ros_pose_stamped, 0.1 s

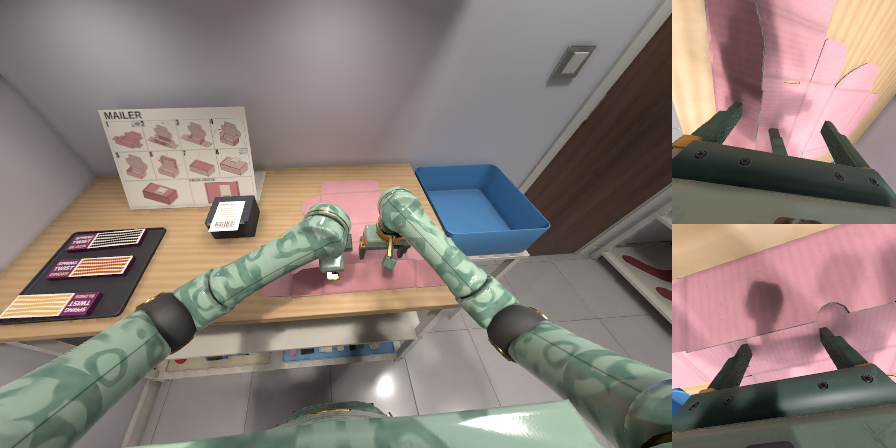R 477 -158 16, 15 0 -99, 3 100 0, 95. L 456 -27 73, 43 -10 -90, 90 1 43, 110. Base. Head -5 49. Camera 133 -6 545, 66 -5 -75, -8 -100 0
right_pose: {position: {x: 0.4773, y: -0.1584, z: 0.0160}, orientation: {x: 0.014, y: 0.997, z: 0.000, w: 0.075}}
right_gripper: {position: 0.0954}
left_pose: {position: {x: 0.4564, y: -0.0271, z: 0.0728}, orientation: {x: 0.695, y: 0.683, z: 0.119, w: 0.190}}
left_gripper: {position: 0.1100}
base: {forward: 0.0000, left: 0.0000, turn_left: 0.000}
head: {pan: -0.081, tilt: 0.851}

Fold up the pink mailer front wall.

right_pose: {position: {x: 0.4765, y: -0.1585, z: 0.0047}, orientation: {x: 0.010, y: 0.997, z: 0.005, w: 0.071}}
left_pose: {position: {x: 0.4643, y: -0.0258, z: 0.0656}, orientation: {x: 0.694, y: 0.683, z: 0.122, w: 0.192}}
base: {forward: -0.0001, left: 0.0000, turn_left: 0.000}
